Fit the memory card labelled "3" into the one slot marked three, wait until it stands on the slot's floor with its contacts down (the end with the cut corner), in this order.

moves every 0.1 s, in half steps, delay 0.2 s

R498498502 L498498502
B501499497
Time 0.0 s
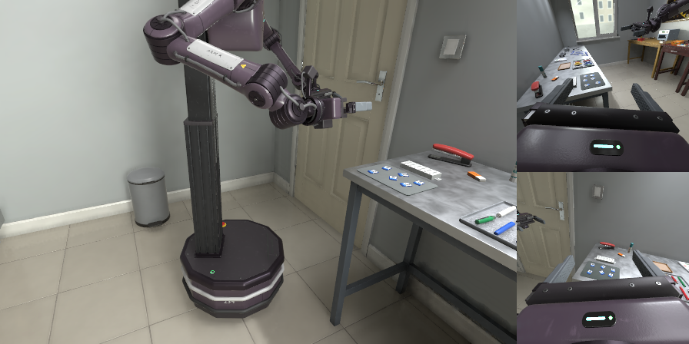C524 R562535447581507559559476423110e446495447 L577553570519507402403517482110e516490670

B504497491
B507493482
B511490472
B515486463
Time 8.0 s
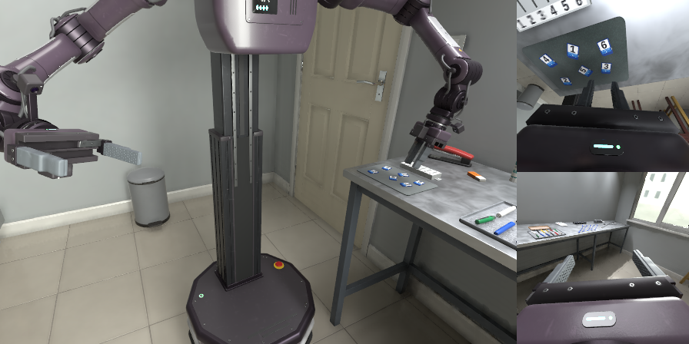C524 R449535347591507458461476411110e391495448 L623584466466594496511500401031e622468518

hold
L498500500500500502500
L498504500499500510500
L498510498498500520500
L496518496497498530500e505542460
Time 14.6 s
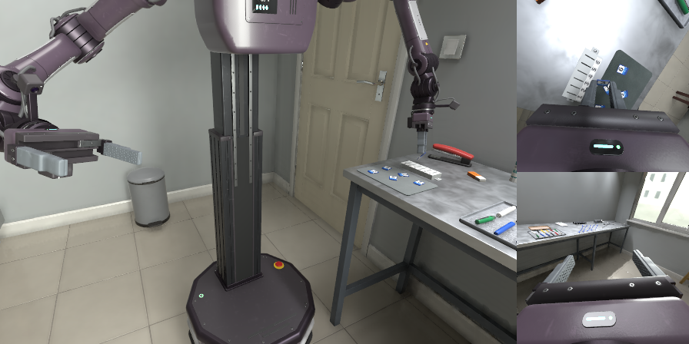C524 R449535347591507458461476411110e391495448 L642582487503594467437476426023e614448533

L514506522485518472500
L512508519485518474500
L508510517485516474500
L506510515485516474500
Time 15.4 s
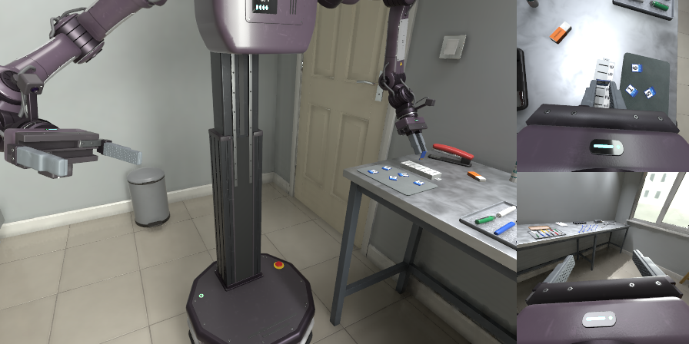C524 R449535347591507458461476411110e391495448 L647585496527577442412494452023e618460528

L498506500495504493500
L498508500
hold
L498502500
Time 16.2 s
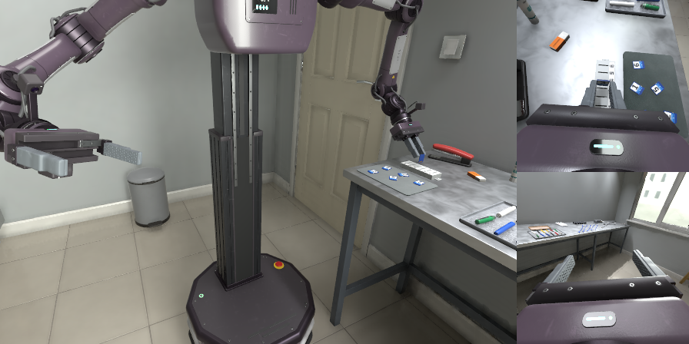C524 R449535347591507458461476411110e391495448 L647588497530571436410500457023e619467525

hold
L500498500
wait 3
L500504500502498500500
L498510502504498500500
L498512502
L498510504
L500508504
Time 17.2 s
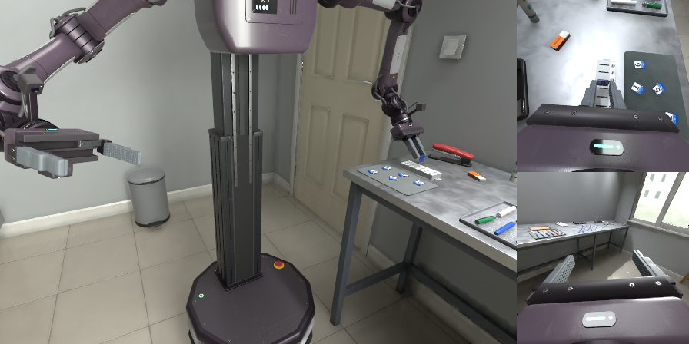C524 R449535347591507458461476411110e391495448 L647589497531572437410500456023e619467525

hold
L498502500
hold
hold
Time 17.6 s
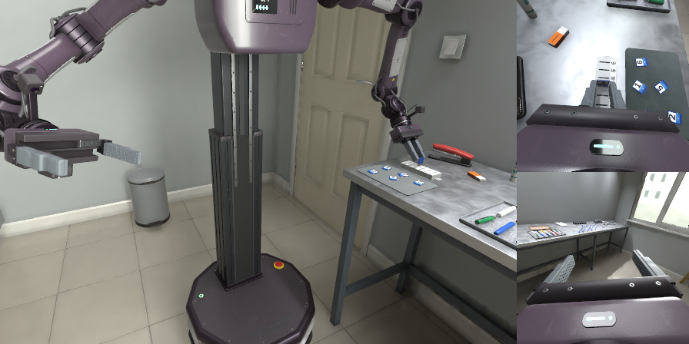C524 R449535347591507458461476411110e391495448 L647591497531572438410500456023e619469524

hold
L500498502
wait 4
L498500502
L498502502500498500500
L498502502
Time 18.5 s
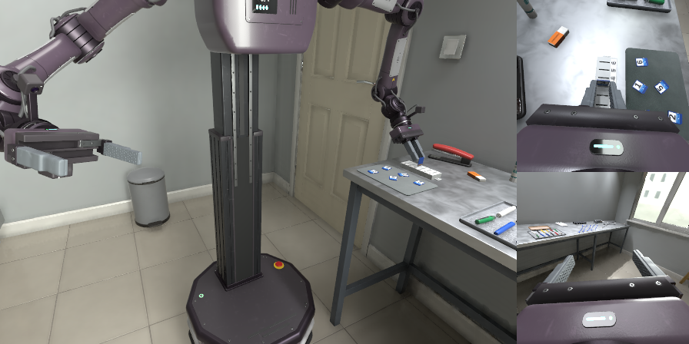C524 R449535347591507458461476411110e391495448 L647591497531572438410500456023e619469524

L498502502
hold
L498502500
L498502500
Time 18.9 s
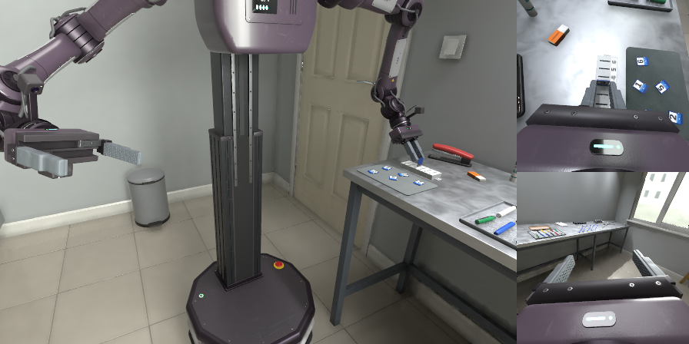C524 R449535347591507458461476411110e391495448 L647592497531572438411500455023e619470523

L498502500
L498502500
hold
hold
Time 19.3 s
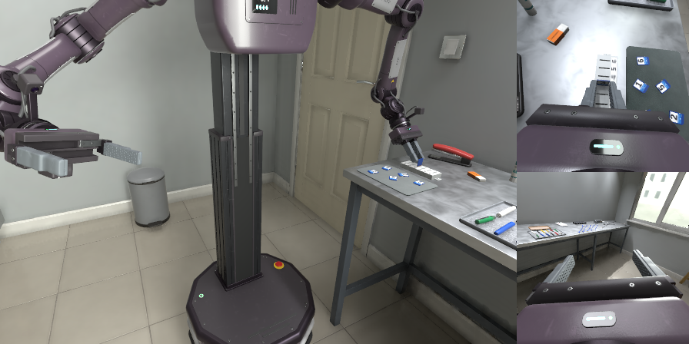C524 R449535347591507458461476411110e391495448 L647593497531572438411500455023e619471523

hold
L500500500
L498504500
L498506502
L500506502
L500506502
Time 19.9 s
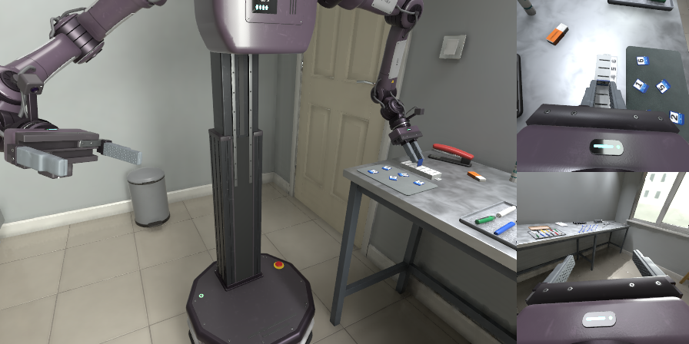C524 R449535347591507458461476411110e391495448 L646593497531572438411500455023e619472523

L500506500
L500504500
L500502502
L500502502500500500500
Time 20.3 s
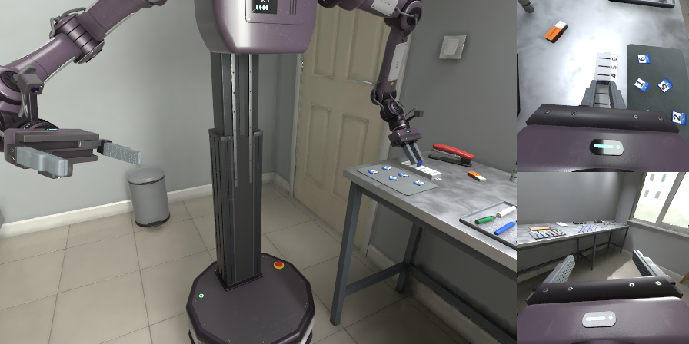C524 R449535347591507458461476411110e391495448 L647595497531572438410500455023e619473522

hold
hold
L500502502500500500517
hold
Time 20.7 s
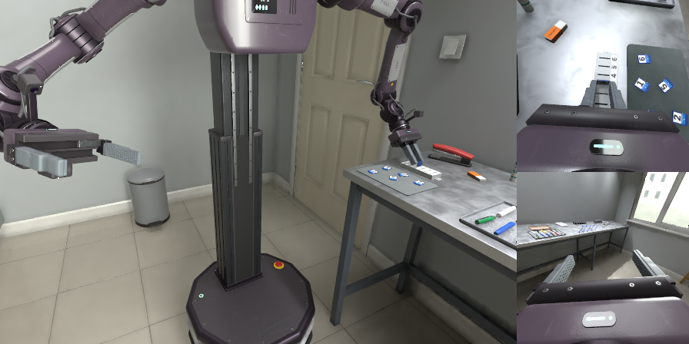C524 R449535347591507458461476411110e391495448 L647595497531572437410500455023e619474522

L500502502502500500500
hold
hold
L498498500
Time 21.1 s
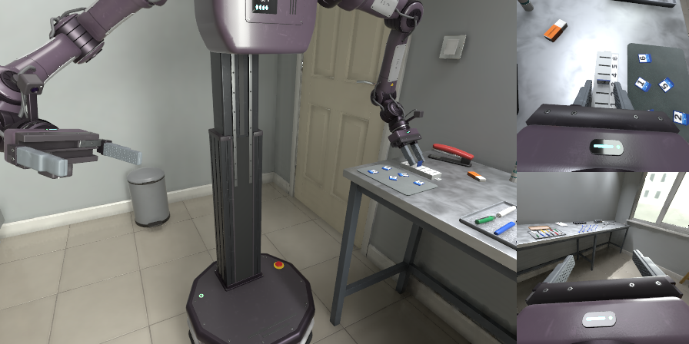C524 R449535347591507458461476411110e391495448 L647595497531572438410500455040e619474522

L498496502
L497490506
L495480511
L490468515
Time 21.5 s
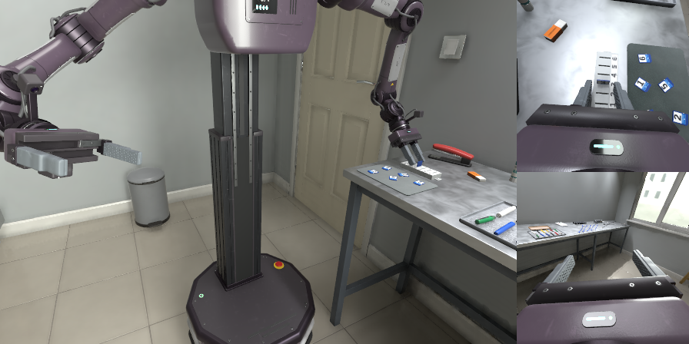C524 R449535347591507458461476411110e391495448 L647595497531572438410500455040e619474522

L488456521
L485446526
L487444529
L487450525
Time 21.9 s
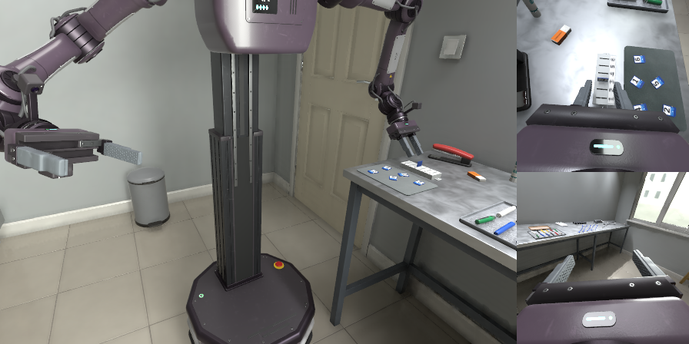C524 R449535347591507458461476411110e391495448 L645587501531572438411500455040e619467525

L490460519
L492472515
L495484507
hold
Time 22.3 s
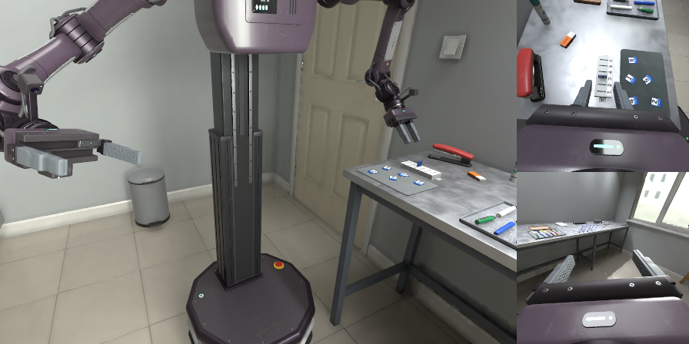C524 R449535347591507458461476411110e391495448 L642577506531572438411500455040e617456529

hold
L500500502
hold
hold
L498498500
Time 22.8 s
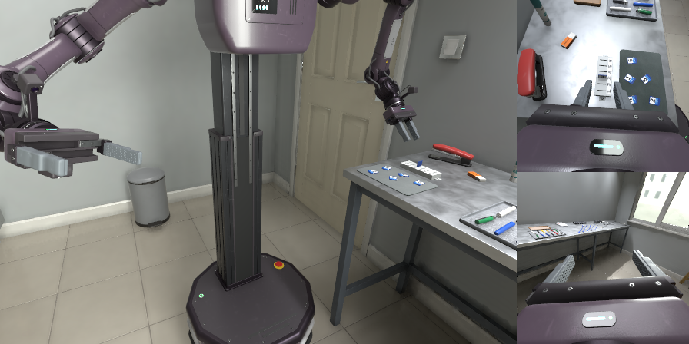C524 R449535347591507458461476411110e391495448 L642576507531572438410500455040e617454530

hold
hold
hold
hold
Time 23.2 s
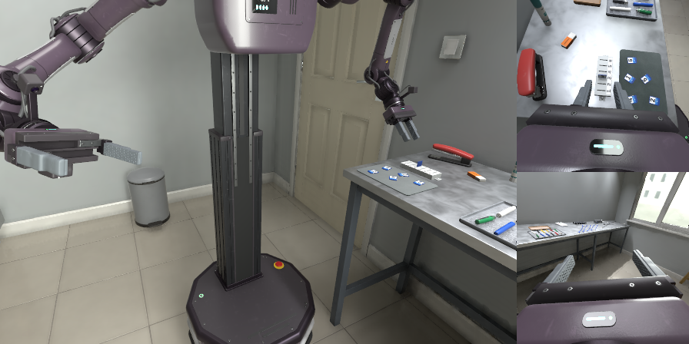C524 R449535347591507458461476411110e391495448 L642576507531572438410500455040e617454530

hold
hold
hold
hold
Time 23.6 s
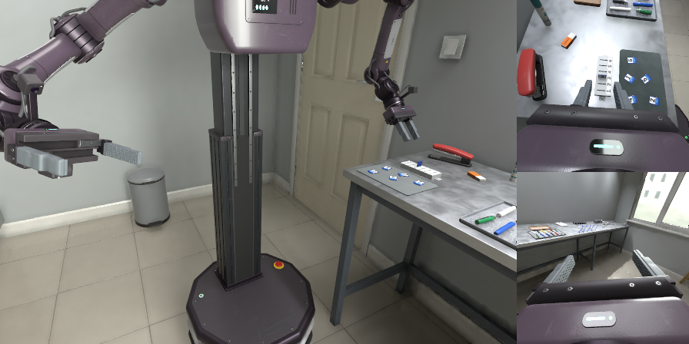C524 R449535347591507458461476411110e391495448 L642576507531572438410500455040e617454530

done
